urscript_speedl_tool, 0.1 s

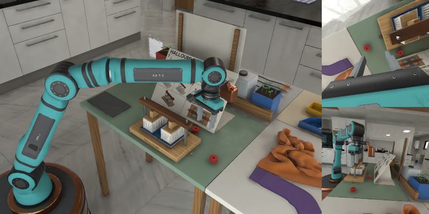R 178 722 901, -4 100 -2, -62 -1 78, 56. Camera 913, 0 59 81, 100 0 0

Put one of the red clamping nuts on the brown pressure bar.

speedl(in_tool([-0.009, -0.099, 0.219, 0.02, -0.08, -0.71]), a=5)
rq_move(124)
